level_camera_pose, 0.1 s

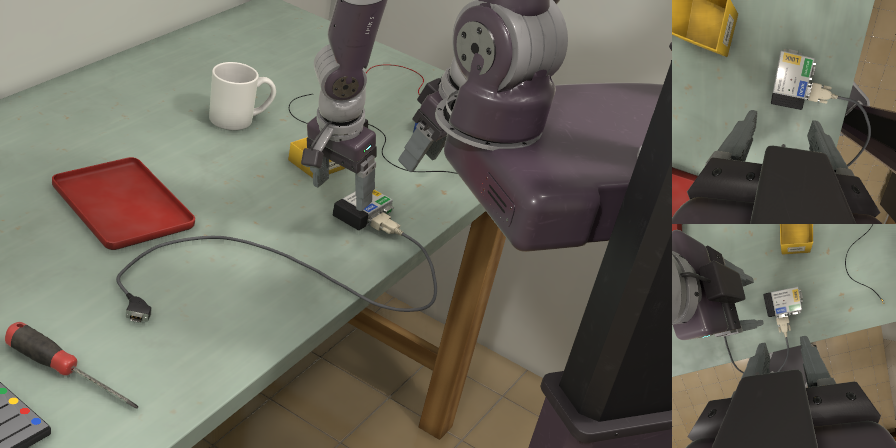R 249 827 1434, -25 94 22, 64 -1 76, 45. L 144 910 1446, 16 97 19, 79 -1 -62, 74. Camera 986, 8 56 83, 99 -15 0
R562707608475594522564499576045 L536728612516597519579499438074

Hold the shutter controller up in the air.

R562707608475594522564499577045 L537729612517596521578500437074
